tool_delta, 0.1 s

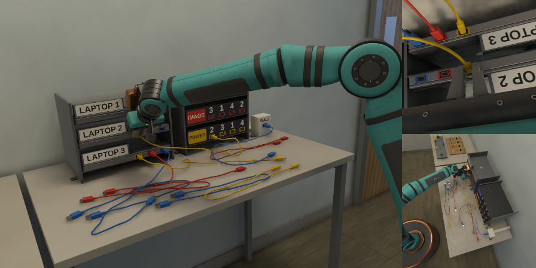R -229 331 1110, -40 66 64, -85 0 -53, 12. Camera 471, -1 30 96, 100 5 0

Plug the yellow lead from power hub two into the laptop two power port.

R501500501500500500512
